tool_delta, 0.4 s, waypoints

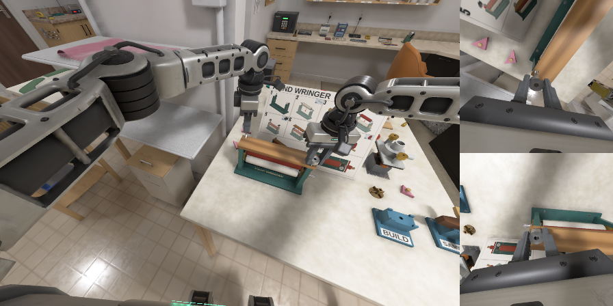R 256 367 302, 0 100 0, -100 0 7, 25. L 57 335 429, 0 100 0, -7 0 -100, 27. Base. Head 4 48. Camera 544, 0 74 67, 100 0 0

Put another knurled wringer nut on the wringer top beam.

R500500505500500500475 L500500500500500500473 B500500500
